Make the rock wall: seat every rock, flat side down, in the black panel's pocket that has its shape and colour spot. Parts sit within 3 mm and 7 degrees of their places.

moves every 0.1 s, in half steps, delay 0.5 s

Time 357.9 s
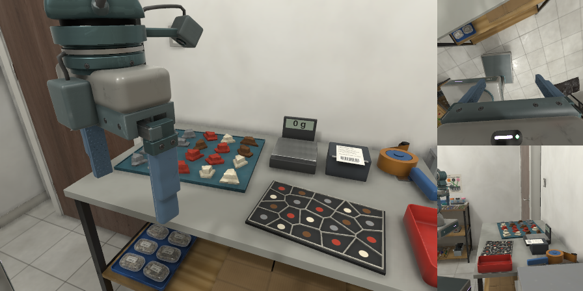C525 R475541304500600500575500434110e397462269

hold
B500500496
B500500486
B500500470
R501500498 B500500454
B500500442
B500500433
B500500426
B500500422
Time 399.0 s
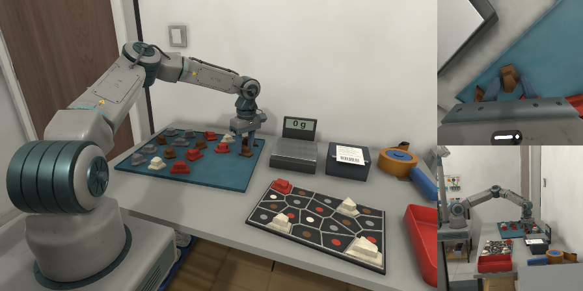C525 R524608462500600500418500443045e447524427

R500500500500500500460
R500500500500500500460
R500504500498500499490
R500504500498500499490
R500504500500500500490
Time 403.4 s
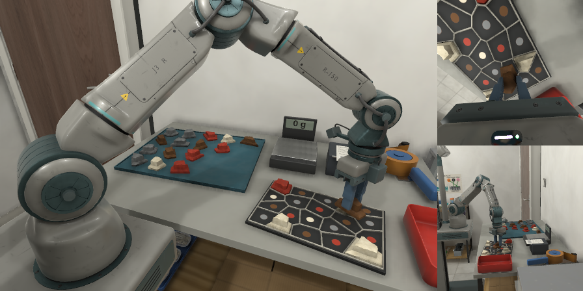C525 R577598369500600499586501550026e501496376

R500514500
R500508500
hold
hold
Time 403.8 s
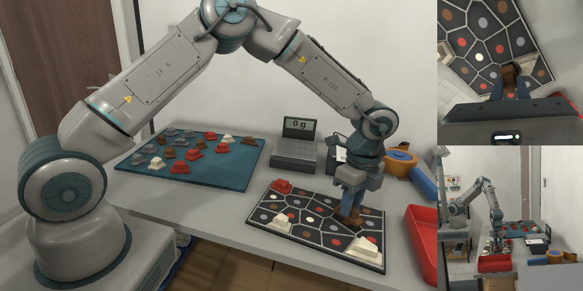C525 R577604370499600499586501550026e503499377

hold
hold
R498500499500500500510
R498500499500500500508
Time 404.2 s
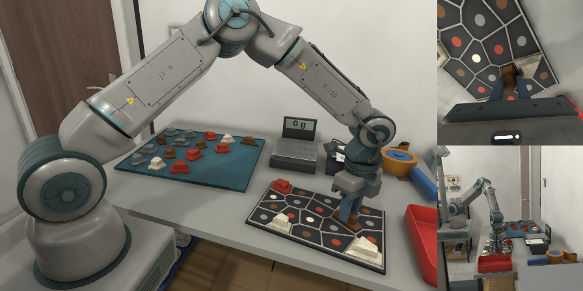C525 R577608369500600499586501550026e504500377

hold
hold
R499492502e498500505
R499478502e493494506
R497464507
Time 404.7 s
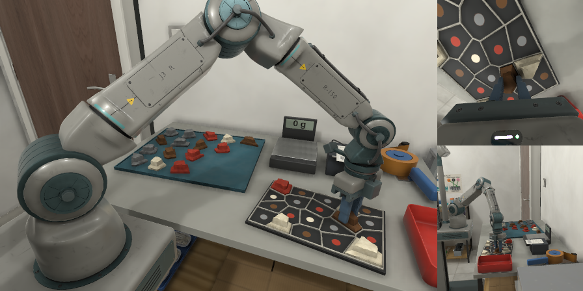C525 R577608369500600499586500550035e504500377

R488454517500502500500
R469454541500506500500
R446460572500510500500
R428468597499512502500
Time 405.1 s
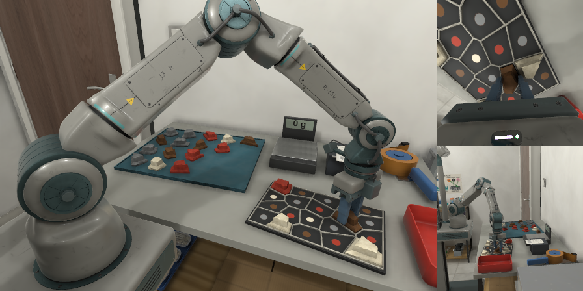C525 R577608369500600499586500550034e504500377

R416476614499514502500e424474552
R411482620500516500500e421480554
R410486622500516500500e421484550
R410490622500516500500e427490546
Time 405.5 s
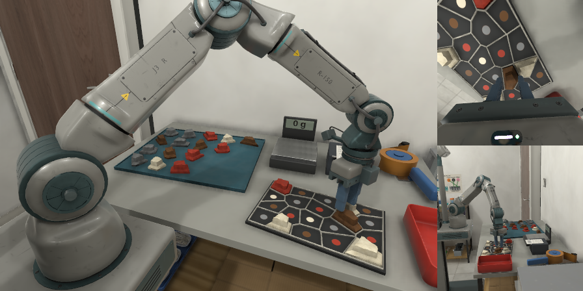C525 R574599373500600499587500549034e498495379

R411494620499516502500e429496545
R410498622500516500500e432502544
R410500622500516500500e435508543
R410502622500516500500e437516544
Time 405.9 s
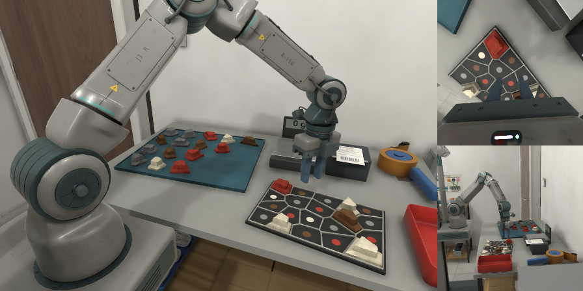C525 R558594395500600499592500540034e483489388

R410504622502516501500e439522543
R408510621502516501500e443528544
R410514622500516500500e447534544
R414520615499514502500e454540545
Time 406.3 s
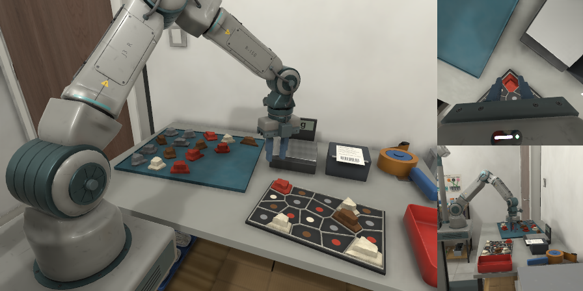C525 R539593421500600499596500529034e468488398

R423526604500514500500e460544541
R441530579502510501500e471542535
R463530549502506501500e485532524
R483522523
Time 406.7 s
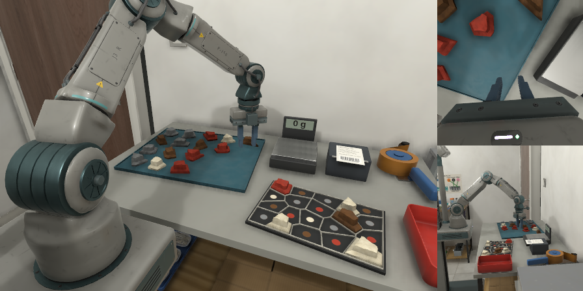C525 R521593446500600499598500518034e455492407

R496510509
R499502502500500500500
hold
R501500498
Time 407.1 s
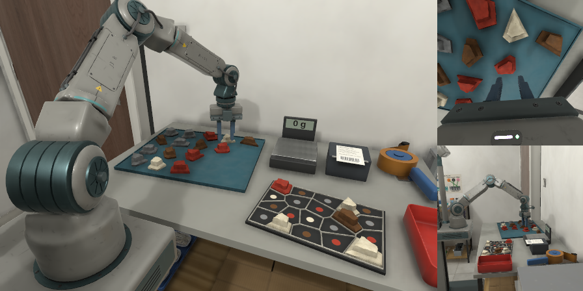C525 R505598467500600499600500508034e446501415

hold
R501500498500500500521
R501502498
R500504500
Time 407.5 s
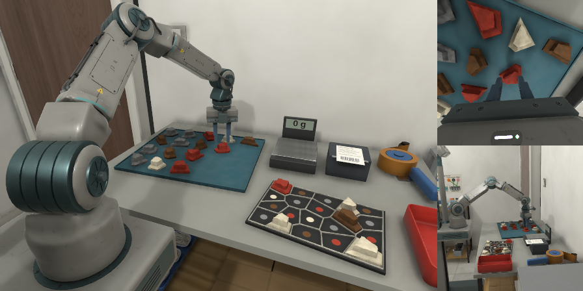C525 R503601470500600499600500507034e446503417

R502510501
R502516501
R501524498
R500528500
R500524500
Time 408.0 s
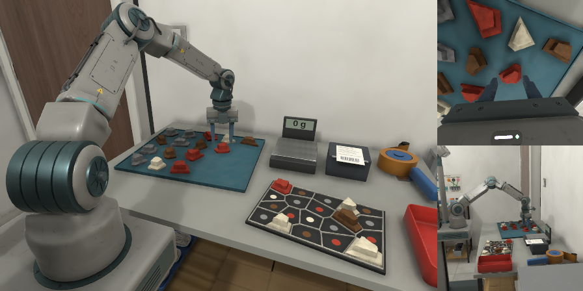C525 R503602470500600499600500507055e446503417

R500516500
hold
R500502500
hold
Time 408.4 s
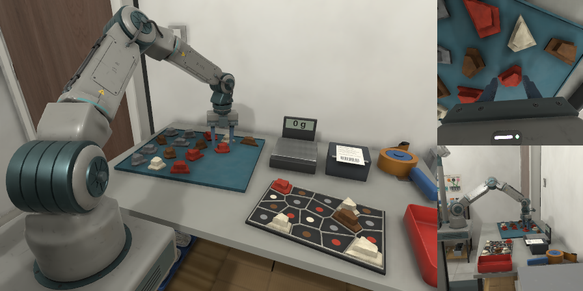C525 R503605470500600499600500507055e446505418

hold
R500500500500502500460
R500500500500502500460
R500500500500500500460
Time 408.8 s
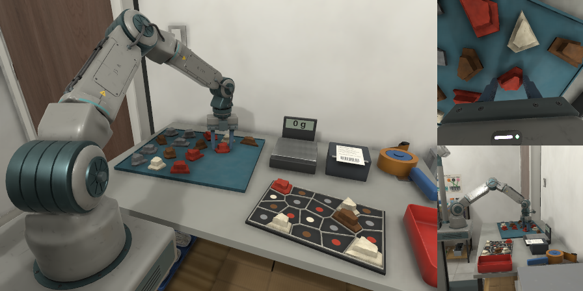C525 R503608470500600499600500507055e447506419

R500502500500500500490
R500502500500500500490
R500502500500500500490
hold
hold
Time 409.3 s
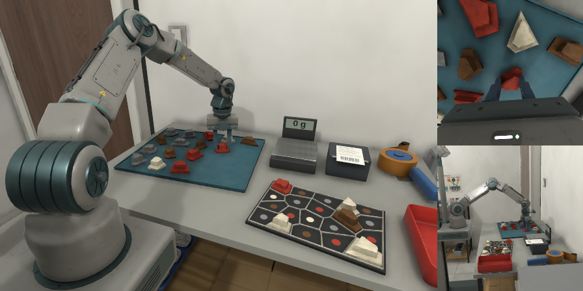C525 R503608470500600499600500506037e447506419

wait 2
R500490500
R502476496500502500500
R508462482500514500500
R517458462500528500500
R530458437500548500500
R541464413500566500500e494464475
R548470399500576500500e495468476
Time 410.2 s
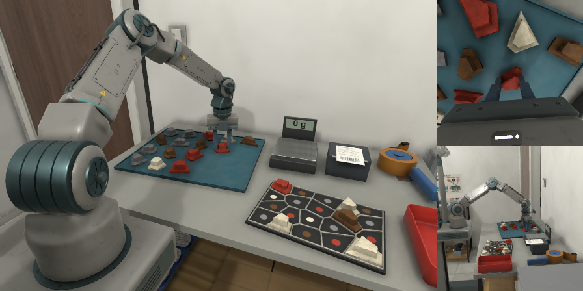C525 R503608470500600499600500506037e447506419

R548474392498580499500e499472478
R549478390498582499500e506476481
R551482391500584500500e511482485
R551486391500584500500
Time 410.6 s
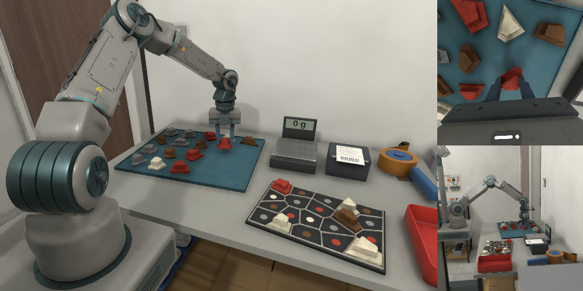C525 R507600463500600499599500487037e446500415

R552490389498582499500
R550492389498582499500
R550494389500582500500e530504496
R550496389500584500500
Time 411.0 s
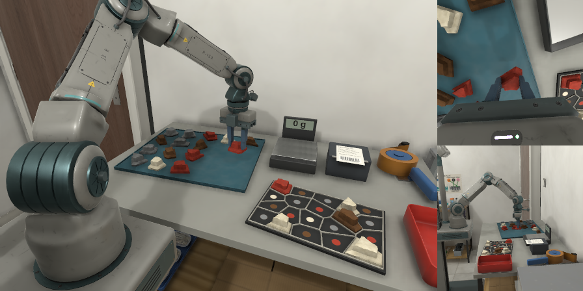C525 R516594441500600500577500436037e446493410

R550500389500582500500
R550504389500582500500
R549508390498582499500e556526503
R544516401498576499500e557532506
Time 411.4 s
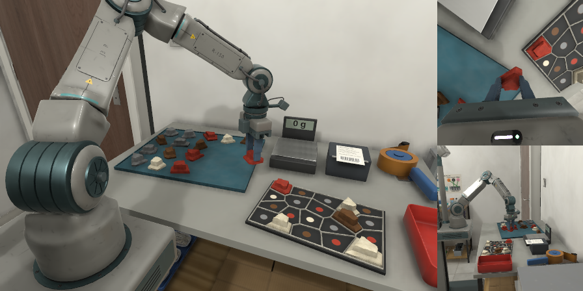C525 R528592416500600500520500402037e452491407

R538522414500564500500e557532504
R527526440500544500500e546526501
R516524465500524500500
R503516488498510499500
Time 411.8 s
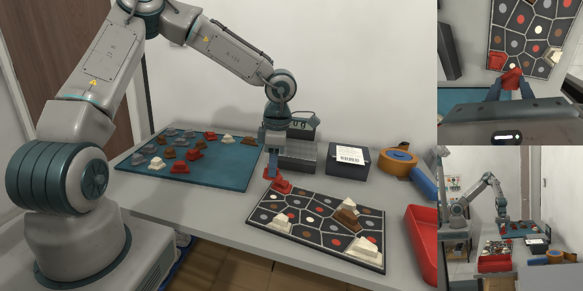C525 R537592395500600500468500405037e459493406

hold
R500500500
hold
R502500501
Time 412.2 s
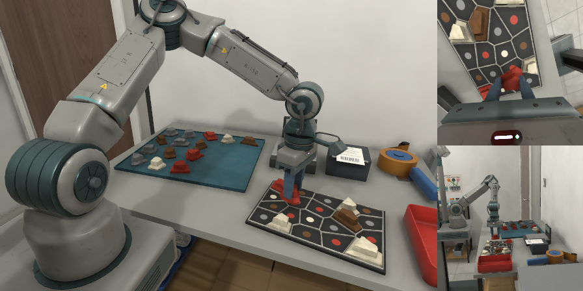C525 R545596378500600500429500430037e471499407

R500512500
R498524499
R498532499502500501500
R497534501
R500530500
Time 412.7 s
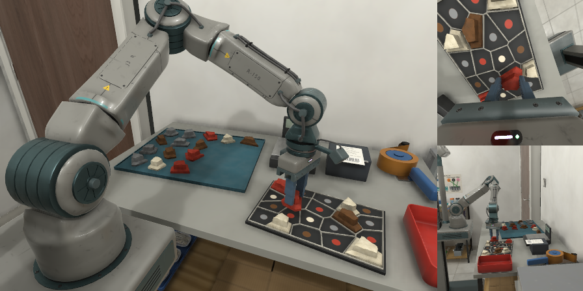C525 R545598376500600499426499433037e472500407

R500524500
R500514500
R500508500
hold
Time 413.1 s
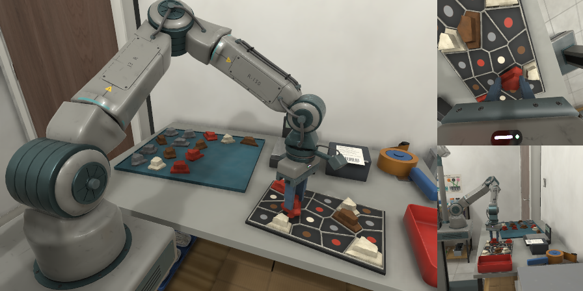C525 R545602376500600500426500433037e474502407

hold
R500500500
hold
R500500500500500500511
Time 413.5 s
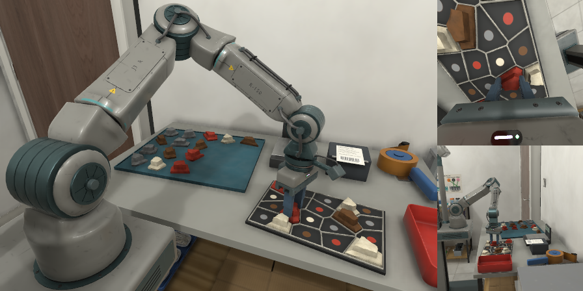C525 R545608376500600500426500433037e476504408

hold
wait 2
R500498500
R500488500
R497476501e486492502
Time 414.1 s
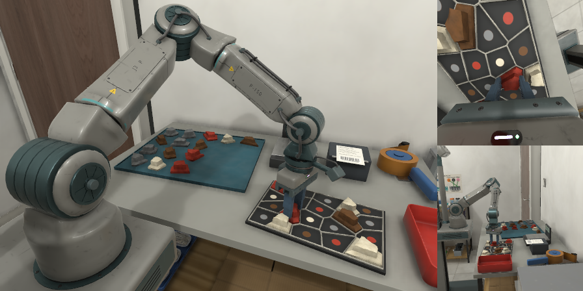C525 R545608376500600500426500433048e476504408

R493462506500498500500
R483452514500494500500
R458452534500486500500
R431460552500480500500e414460505
R409470571500474500500e396462508
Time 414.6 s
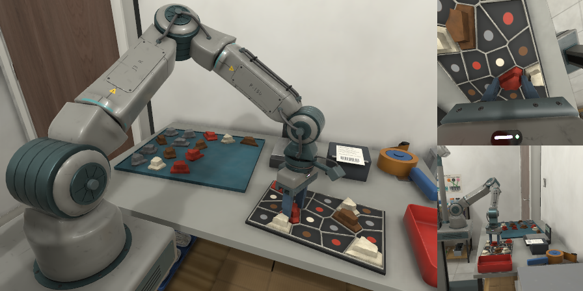C525 R545607376500600500426500433048e476504408

R399478579500470500500e387464502
R393484581500468500500e386468495
R390488584499466502500
R392492585499466502500
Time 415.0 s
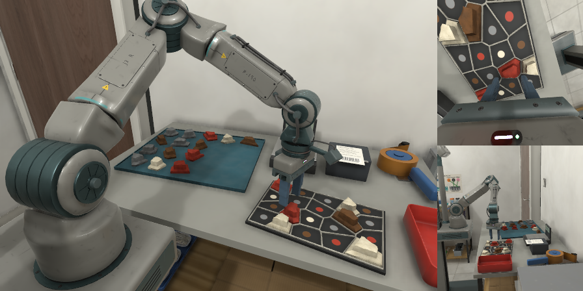C525 R541598379500600500429500429048e468498407

R392498585499468502500e400486484
R393502583500468500500e404494483
R390506584500468500500e412498482
R392510585499468502500e422502483
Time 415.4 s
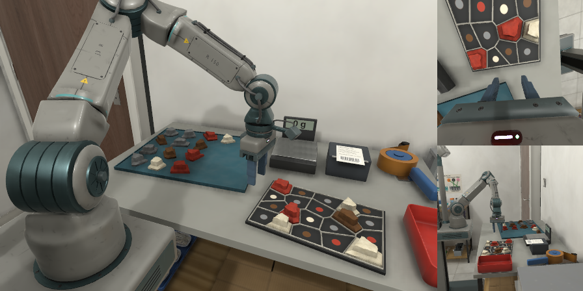C525 R521593395500600500445500416048e445491408

R393516581499468502500e430508484
R406524574502470501500e442514492
R420530561502476501500
R450530539499484502500
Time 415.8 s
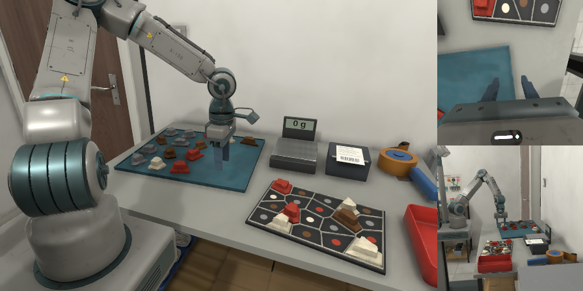C525 R496593415500600500469500405048e420487403

R473526521499492502500
R492516507
hold
hold
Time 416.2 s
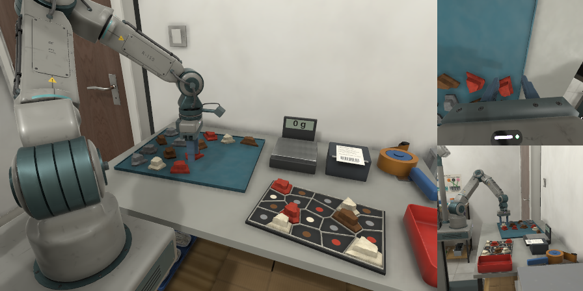C525 R477596429500600499488499401048e409489401

hold
R500508500
R501518498
R501526498
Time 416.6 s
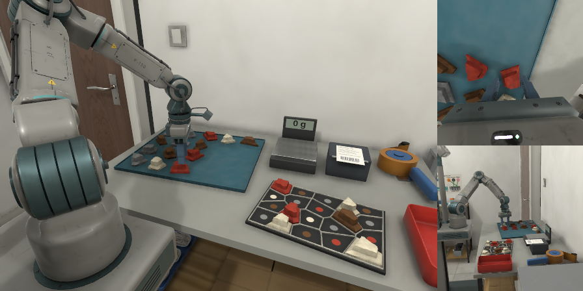C525 R470601435500600499496499400048e406492403

R499528497
R500524500
R500518500
hold
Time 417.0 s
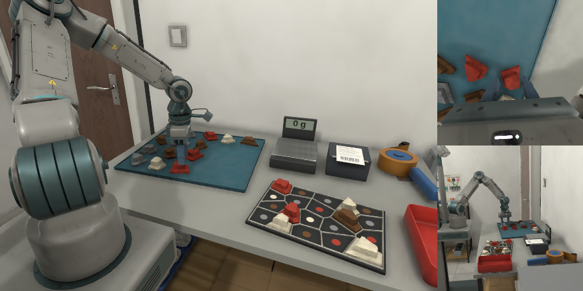C525 R470603435499600499496499400048e406493404

hold
hold
R500500500501502498460
R500500500501502498460
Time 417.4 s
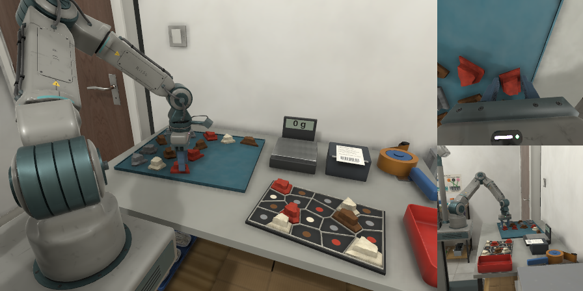C525 R470607435499600499496499400048e407494406

R500500500500500500460
R500500500499500502490
R500500500500500500490
R500500500500500500490
hold
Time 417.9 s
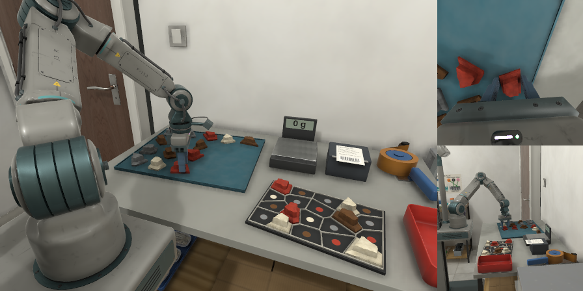C525 R470608435500600499496499400043e407495406

hold
hold
hold
R500488500
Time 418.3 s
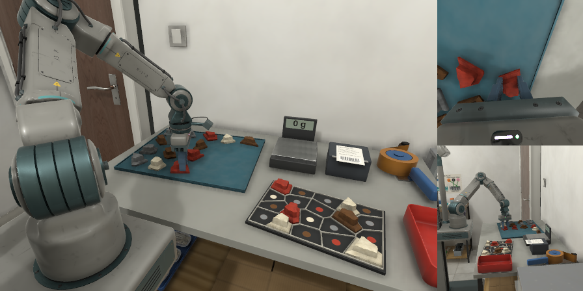C525 R470608435500600499495499400031e407495406

R503476497500498500500
R517462490500488500500
R538458480500474500500e525472483
R566460466500456500500e550466485
R587464452500440500500e574462487
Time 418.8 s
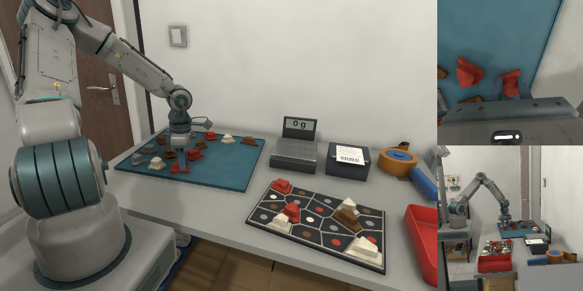C525 R470607435500600499495499400031e407495406

R602470445500430500500e592462486
R608474441500424500500e597468484
R609478442500422500500e600474483
R609482442500422500500e599480481
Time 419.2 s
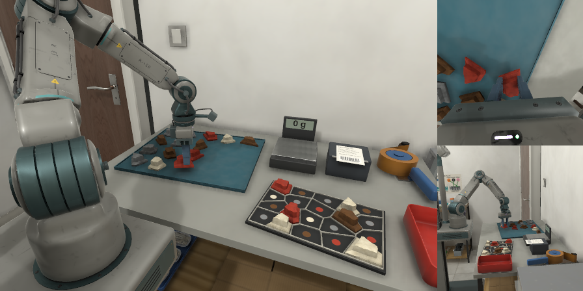C525 R475601432500600499508499400031e409491403

R610486440500422500500e599486481
R608490439500422500500e596492477
R608490439500422500500e594496476
R610492440501422498500e593502474
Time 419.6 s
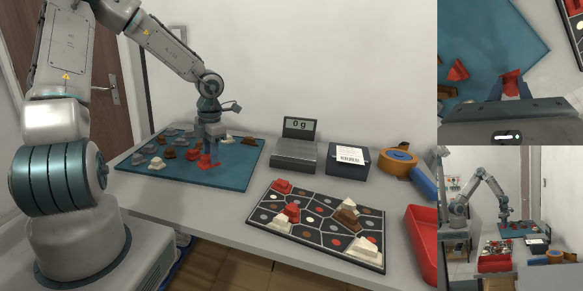C525 R496595421500600499556500417031e427483400

R610496440501422498500e593508474
R608500439501422498500e594514472
R608504439500422500500
R608508439500424500500
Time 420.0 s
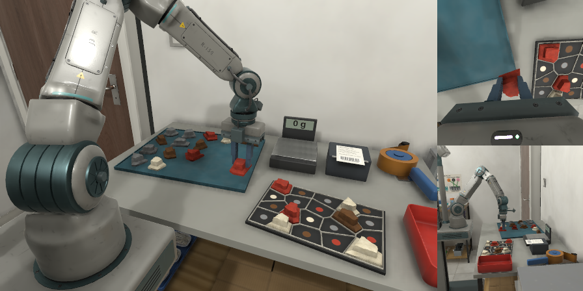C525 R518592408499600499591501459031e448480396

R600516444501430498500
R585522453501440498500
R556524468501458498500
R530524483501476498500
